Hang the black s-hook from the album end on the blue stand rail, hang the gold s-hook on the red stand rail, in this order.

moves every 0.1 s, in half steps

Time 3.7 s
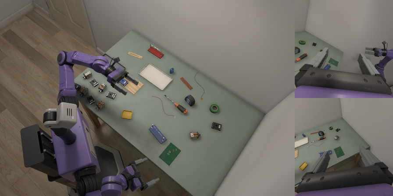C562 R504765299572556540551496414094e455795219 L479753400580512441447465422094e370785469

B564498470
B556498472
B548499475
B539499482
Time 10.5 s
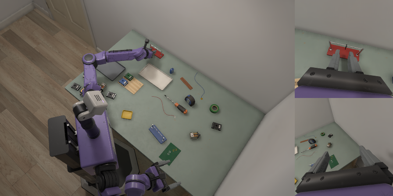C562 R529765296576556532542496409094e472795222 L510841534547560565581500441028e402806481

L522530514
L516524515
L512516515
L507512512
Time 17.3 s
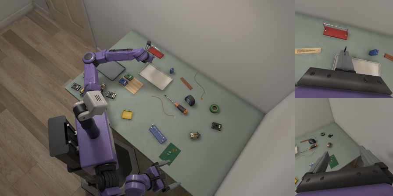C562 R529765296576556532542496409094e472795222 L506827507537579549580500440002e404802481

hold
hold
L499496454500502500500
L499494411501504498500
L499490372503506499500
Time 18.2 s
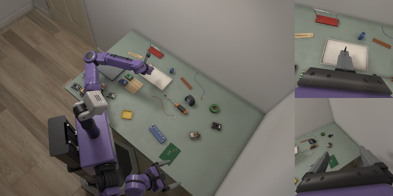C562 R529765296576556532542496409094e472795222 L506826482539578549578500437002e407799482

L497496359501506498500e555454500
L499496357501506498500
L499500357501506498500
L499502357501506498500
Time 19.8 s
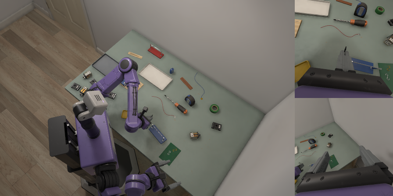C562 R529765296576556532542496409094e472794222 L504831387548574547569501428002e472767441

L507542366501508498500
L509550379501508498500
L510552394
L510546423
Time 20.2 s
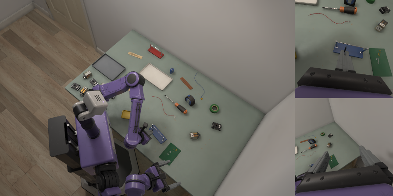C562 R529765296576556532542496409094e472794222 L505838366550573547566502425002e481770420

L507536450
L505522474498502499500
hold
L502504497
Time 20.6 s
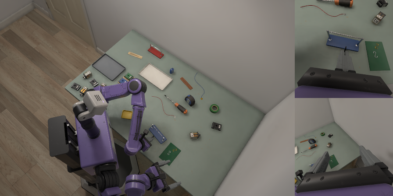C562 R529765296576556532542496409094e472795222 L506843360551573546566501425002e484774413

hold
hold
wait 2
L507502504495498504500
L513506509489496509500
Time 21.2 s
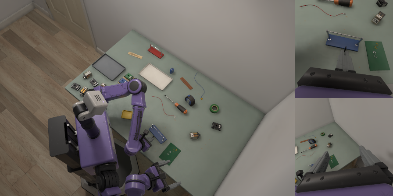C562 R529765296576556532542496409094e472795222 L507843360551573545566501424002e484774414

L523510515482496517500
L527514520478496522500
L528516523480498520500
L524516521485498516500
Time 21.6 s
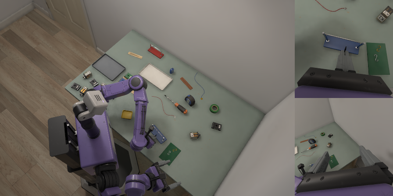C562 R529765296576556532542496409094e472795222 L510845362543581539567500426002e485780423

L523514520491500511500
L521510519
L518506519
L517500518
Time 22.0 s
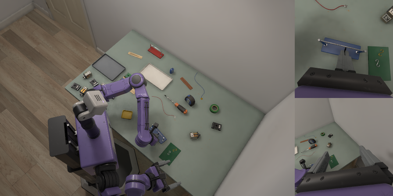C562 R529765296576556532542496409094e472795222 L514847365538586535567500426002e484783428

L513492513
L511486509
L505484503
L502486501
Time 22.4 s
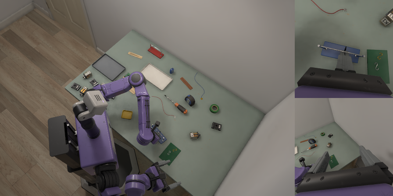C562 R529765296576556532542496409094e472795222 L516845368538586535567500426002e484782430

L498488499
L497490498
L497490498
L497492498
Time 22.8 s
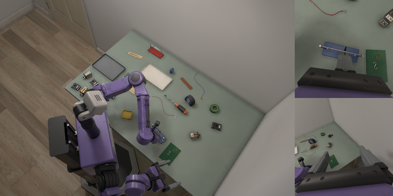C562 R529765296576556532542496409094e472795222 L516843367538586535567500426002e483781430

L498492496
L496494495
L496496495
L493498496
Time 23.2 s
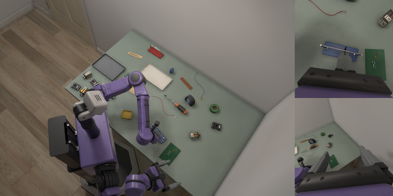C562 R529765296576556532542496409094e472795222 L516842367538586535567500426002e483780429

L493502496
L493504496
L495506497501500498500
L498506499503500495500
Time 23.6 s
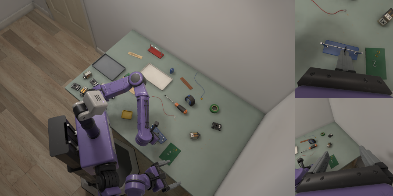C562 R529765296576556532542496409094e472795222 L515843366538586535567500426002e484780429

L500506500509500489500
L503506502517500482500
L504506505522500474500
L506506506528500468500
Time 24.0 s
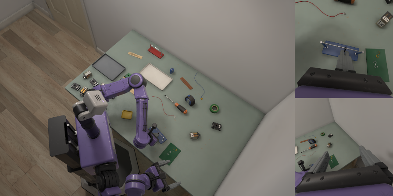C562 R529765296576556532542496409094e472795222 L515844366545579541567500426002e484778424

L506504506528500468500
L506504506526500472500
L506502506519500479500
L504502505513500484500
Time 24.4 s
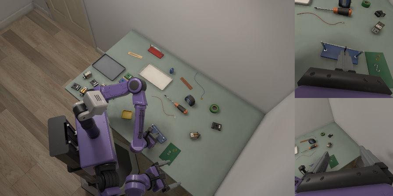C562 R529765296576556532542496409094e472795222 L516845367556565551567500426002e484774415

hold
hold
hold
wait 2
L500500500502500501524
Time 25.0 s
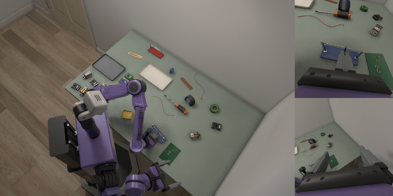C562 R529765296576556532542496409094e472795222 L516845368559560553567499426002e483773413

hold
hold
hold
L500500500
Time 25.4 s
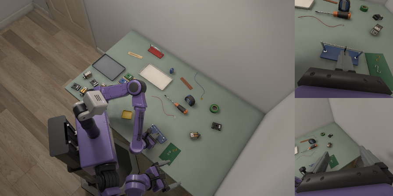C562 R529765296576556532542496409094e472795222 L516845367559560554567500426013e483773412

hold
hold
hold
L494494494
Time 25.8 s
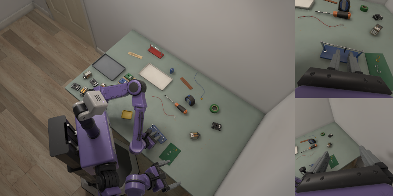C562 R529765296576556532542496409094e472795222 L516845367559560554567500426026e483773412

L482484483
L470466473
L459446463
L468434462500506507507
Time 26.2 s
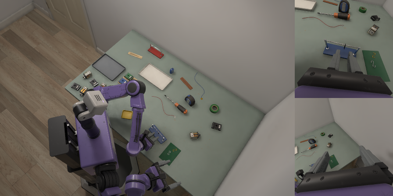C562 R529765296576556532542496409094e472795222 L511839363559560554567500426026e482770409

L491428463504516519500
L521436468507532536512
L544450474510544550500
L554466476510554557506
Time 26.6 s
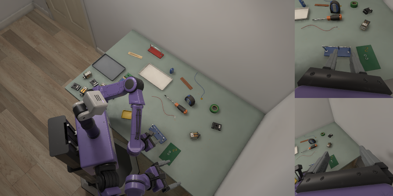C562 R529765296576556532542496409094e472795222 L513830358556568548555513417040e479765411

L556478477510560557500
L556486477507566555506
L553492478505568551500
L553498478501570549504
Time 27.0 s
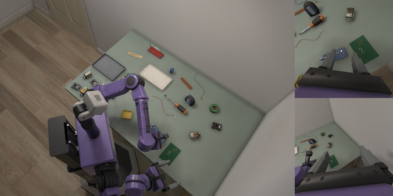C562 R529765296576556532542496409094e472795222 L523827354544584532510530405056e480768417

L550500478501572546500
L549504477498574542500
L548508479496576538500
L548514479493578536500
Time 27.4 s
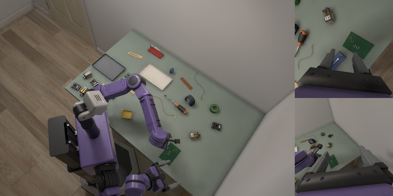C562 R529765296576556532542496409094e472795222 L531827350532594515464527411056e482772419

L546518478490580534500
L546524478487580530500
L544530477485580526500
L540538479483578522500
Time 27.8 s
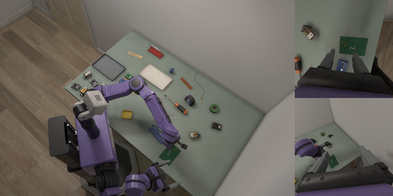C562 R529765296576556532542496409094e472795222 L539831346517598497424511436056e485779419

L538546479483576518500
L531548482484562513500
L524546485488544507500
L516534491492524504500
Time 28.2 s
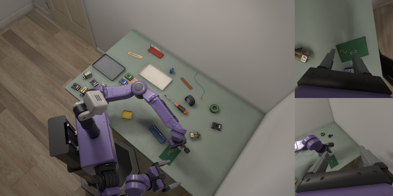C562 R529765296576556532542496409094e472795222 L544839343506599485407500464056e488787417

L508522496
hold
hold
L500500500
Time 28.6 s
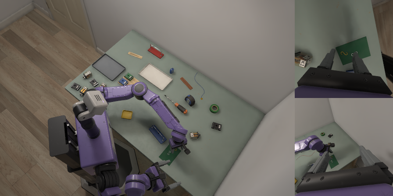C562 R529765296576556532542496409094e472795222 L545841342505599484406500467056e488789416

hold
hold
hold
hold
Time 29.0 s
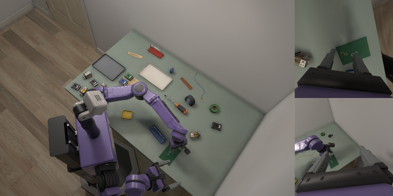C562 R529765296576556532542496409094e472795222 L545841342505599484406500467056e488789416

hold
hold
hold
hold
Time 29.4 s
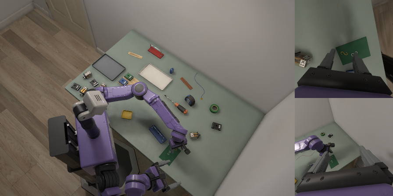C562 R529765296576556532542496409094e472795222 L545841342505599484406500467056e488789416

hold
hold
L498506499504500501497
L498512499511500502500
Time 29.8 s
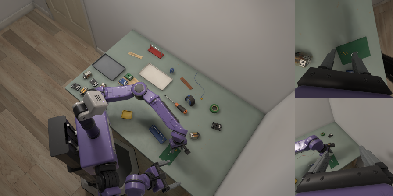C562 R529765296576556532542496409094e472795222 L545841342505599485406500467053e488789416

L498522496516498506497
L498528496520498506500
L498534496519498508497
L499536497514500504500
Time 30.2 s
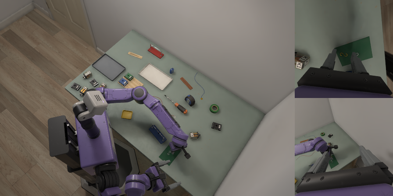C562 R529765296576556532542496409094e472795222 L544845342502600494406500466047e488789409

L500534500508500503497
L498530499
L499522502502500501497
L500516500500500500500
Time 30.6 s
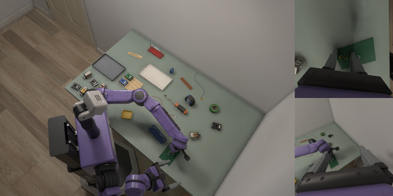C562 R529765296576556532542496409094e472795222 L544851342501600498406500466041e489791406

L500508500500500500497
L500504500
hold
L500502500500500500497
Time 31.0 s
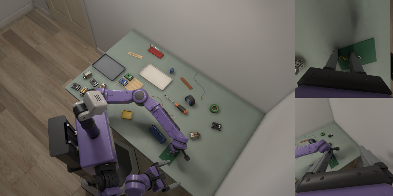C562 R529765296576556532542496409094e472795222 L544851342501600498406500466038e489791406

hold
L500502500500500500497
hold
L500502500500500500497
